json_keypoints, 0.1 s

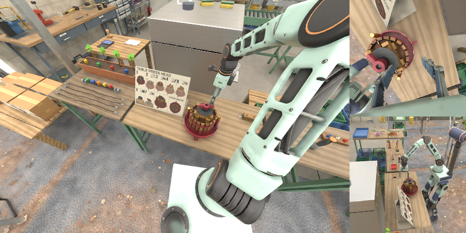R 519 -31 1013, 0 0 -100, 92 -38 0, 90. Base. Camera -9 144 1541, 56 8 -82, 14 -99 0
{"arm": {"points": [519.3, -30.8, 1132.6, 468.6, -9.7, 1012.7, 569.8, -51.8, 1012.6]}, "base": [0.0, 0.0, 0.000]}

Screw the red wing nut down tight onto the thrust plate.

{"arm": {"points": [487.5, -20.1, 1132.6, 433.7, -9.0, 1012.7, 541.2, -31.0, 1012.6]}, "base": [-0.2, -0.1, 0.000]}
